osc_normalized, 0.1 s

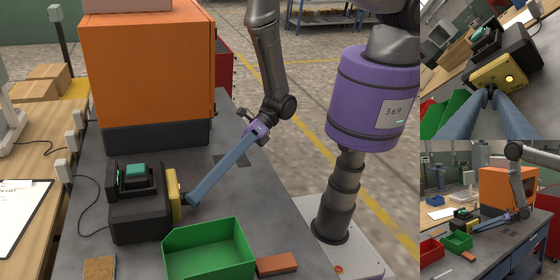R 303 -765 56, 45 -78 -45, -72 -1 -69, 9. Camera 975 -858 700, -82 17 -55, 20 98 0

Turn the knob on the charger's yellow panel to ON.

[0.000, 0.000, 0.000, 0.000, 0.000, 0.000, 1.00]
